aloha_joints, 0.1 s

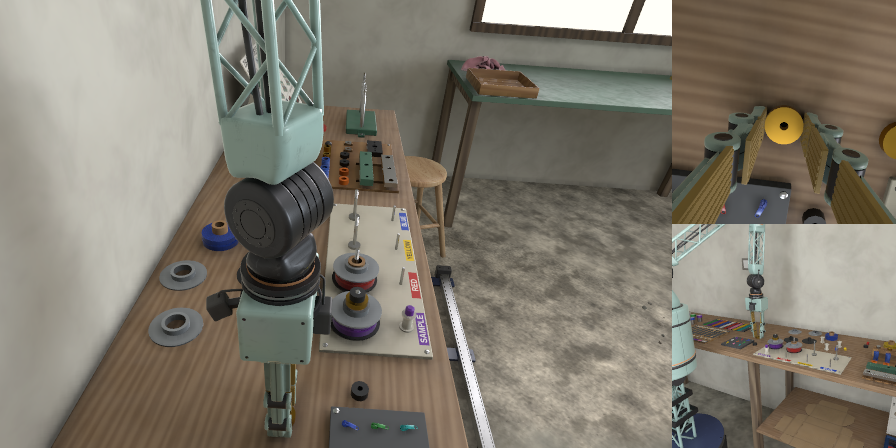R joints 29 50 135 0 -5 -29, 491 -256 27, 0 0 -100, 0 -100 0, 39. Torso joints 228. Base. Camera 435 146 610, 0 -84 -55, -100 -4 6
[0.507, 0.874, 2.362, 0.000, -0.094, -0.508, 0.22, 0.228, 0.000, 0.000, 0.000]

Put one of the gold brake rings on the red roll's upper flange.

[0.541, 0.827, 2.361, -0.017, -0.045, -0.525, 0.17, 0.228, 0.000, 0.000, 0.000]
